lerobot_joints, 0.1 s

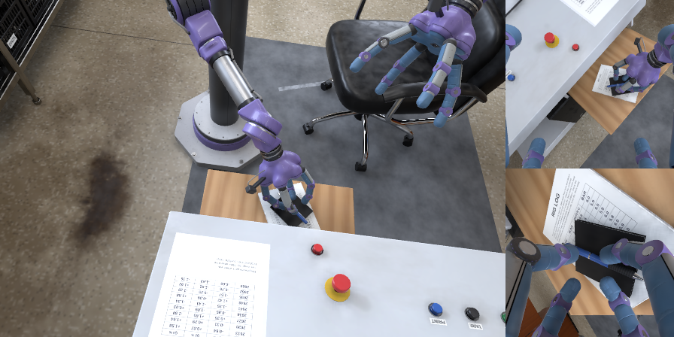R joints 18 -6 59 19 -49 -142, 718 -148 51, 57 17 -80, -74 52 -42, 43, tips 0 -32 179, 30 0 179, 1 31 179, -33 2 179. L joints 39 -7 84 77 -119 103, 727 22 467, 28 -69 -67, -74 -60 30, 195, tips 0 110 179, 110 0 179, 0 -110 179, -110 0 179. Camera 976 -526 999, -38 30 -87, 49 87 8
{"right_j1.pos": 17.8, "right_j2.pos": -6.2, "right_j3.pos": 59.5, "right_j4.pos": 18.5, "right_j5.pos": -48.9, "right_j6.pos": -141.7, "right_grip.pos": 22, "right_thumb_x.pos": 0.0, "right_thumb_y.pos": -31.8, "right_thumb_z.pos": 178.9, "right_index_x.pos": 30.2, "right_index_y.pos": 0.1, "right_index_z.pos": 178.8, "right_middle_x.pos": 1.1, "right_middle_y.pos": 31.1, "right_middle_z.pos": 178.8, "right_ring_x.pos": -32.5, "right_ring_y.pos": 1.9, "right_ring_z.pos": 179.2, "left_j1.pos": 38.9, "left_j2.pos": -6.7, "left_j3.pos": 83.5, "left_j4.pos": 77.5, "left_j5.pos": -118.6, "left_j6.pos": 102.8, "left_grip.pos": 100, "left_thumb_x.pos": 0.0, "left_thumb_y.pos": 109.8, "left_thumb_z.pos": 178.8, "left_index_x.pos": 109.9, "left_index_y.pos": 0.1, "left_index_z.pos": 178.8, "left_middle_x.pos": 0.1, "left_middle_y.pos": -109.9, "left_middle_z.pos": 178.8, "left_ring_x.pos": -109.9, "left_ring_y.pos": 0.0, "left_ring_z.pos": 178.8}

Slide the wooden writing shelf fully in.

{"right_j1.pos": 14.8, "right_j2.pos": -6.4, "right_j3.pos": 65.2, "right_j4.pos": 18.0, "right_j5.pos": -51.5, "right_j6.pos": -139.5, "right_grip.pos": 23, "right_thumb_x.pos": 0.0, "right_thumb_y.pos": -32.6, "right_thumb_z.pos": 179.0, "right_index_x.pos": 30.4, "right_index_y.pos": 0.0, "right_index_z.pos": 178.6, "right_middle_x.pos": 1.2, "right_middle_y.pos": 32.2, "right_middle_z.pos": 179.2, "right_ring_x.pos": -32.2, "right_ring_y.pos": 1.0, "right_ring_z.pos": 179.4, "left_j1.pos": 38.9, "left_j2.pos": -6.7, "left_j3.pos": 83.5, "left_j4.pos": 77.4, "left_j5.pos": -118.6, "left_j6.pos": 102.8, "left_grip.pos": 100, "left_thumb_x.pos": 0.0, "left_thumb_y.pos": 109.8, "left_thumb_z.pos": 178.8, "left_index_x.pos": 109.9, "left_index_y.pos": 0.1, "left_index_z.pos": 178.8, "left_middle_x.pos": 0.1, "left_middle_y.pos": -109.9, "left_middle_z.pos": 178.8, "left_ring_x.pos": -109.9, "left_ring_y.pos": 0.0, "left_ring_z.pos": 178.8}
